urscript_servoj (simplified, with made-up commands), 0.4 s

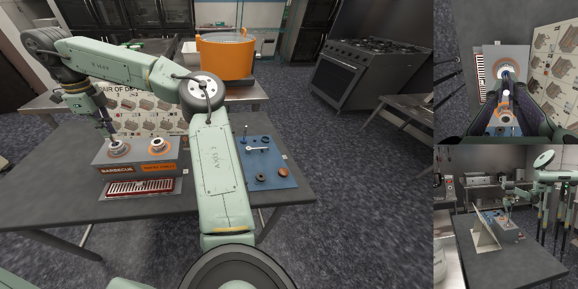R joints -21 115 -85 73 -68 101 -16, 506 500 1013, 1 0 -100, 92 39 1, 9. Torso joints 601. Base. Camera 234 25 1335, 69 22 -69, 30 -95 0
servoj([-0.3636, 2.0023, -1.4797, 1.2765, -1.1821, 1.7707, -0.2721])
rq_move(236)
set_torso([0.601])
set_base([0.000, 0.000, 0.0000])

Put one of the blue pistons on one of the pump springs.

servoj([-0.3514, 1.9739, -1.4952, 1.3155, -1.1965, 1.7377, -0.2580])
rq_move(254)
set_base([0.000, 0.000, 0.0001])
